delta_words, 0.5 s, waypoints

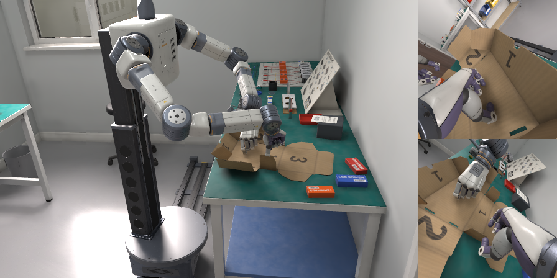R 204 681 1234, 0 100 0, 34 0 94, 17, tips 17 25 107, 17 70 108, 6 44 74, -10 40 66, -21 39 59. L 133 765 1404, 10 99 -5, 34 1 94, 29, tips 16 -16 107, 16 -78 108, 6 -44 74, -10 -40 66, -21 -39 60. Base. Camera 764, -2 44 90, 100 6 0

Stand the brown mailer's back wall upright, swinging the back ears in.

R right 2 down 16 near 2 tipaway 0t500500500i500500500m500500500r500500499l500500500 L down 8 away 1 tipaway 1 open 5t500502500i499493502m500501500r500500500l500500500 B500500500
